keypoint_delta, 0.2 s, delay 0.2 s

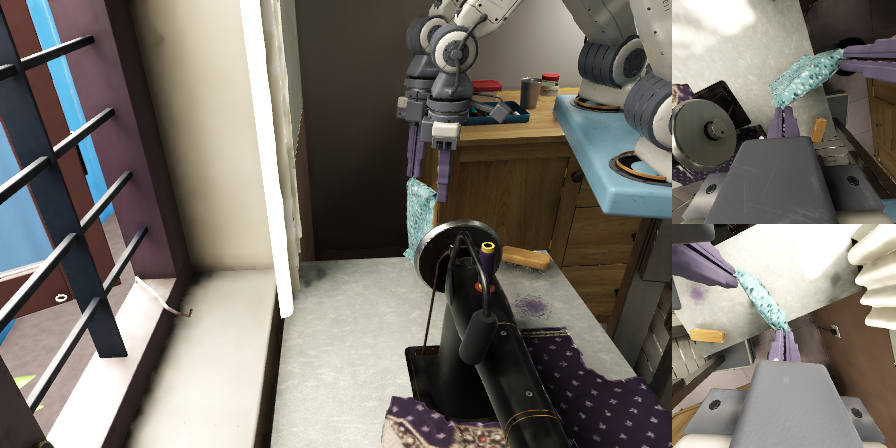R 136 383 854, -9 98 -18, -89 0 46, 1. L 171 384 753, 0 100 0, 30 0 96, 1. Camera 1349, -2 50 86, 100 4 0

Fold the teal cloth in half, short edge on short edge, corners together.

R501500523503501501510501493 L516500529496501495504501503
